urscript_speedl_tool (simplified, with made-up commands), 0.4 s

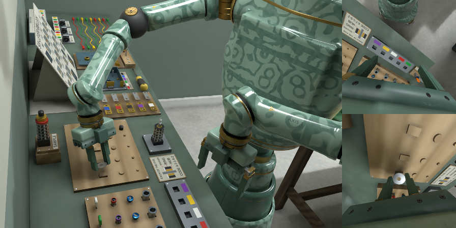R -106 647 660, 25 93 -25, 68 1 73, 32. L 203 543 547, 0 100 0, 69 0 -72, 110. Base. Camera 688, 8 56 82, 99 -15 0

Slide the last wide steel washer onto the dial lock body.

right: speedl(in_tool([-0.031, 0.108, -0.094, 0.39, 0.24, 1.19]), a=5)
right: rq_move(254)
left: speedl(in_tool([0.000, 0.000, 0.000, 0.00, 0.00, 0.00]), a=5)
left: rq_move(0)
set_base([0.000, 0.000, 0.000])
